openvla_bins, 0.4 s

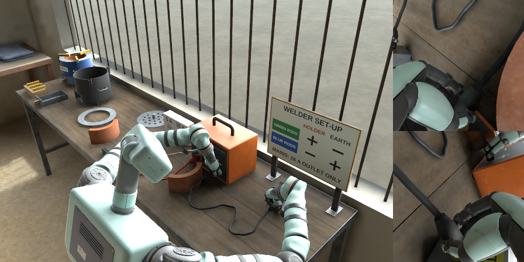R 304 288 1357, 28 68 68, -66 -37 65, 15, tips 15 28 104, 19 55 105, 2 56 105. L 74 178 1535, 11 52 85, -59 -65 47, 15, tips 14 -26 104, 19 -53 106, 1 -54 105. Base. Camera 1010, -3 -86 -52

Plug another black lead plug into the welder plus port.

123 129 126 128 128 128 2 128 128 128 128 128 128 128 128 128 125 131 124 128 128 128 2 128 128 128 128 128 128 128 128 128 128 128 128
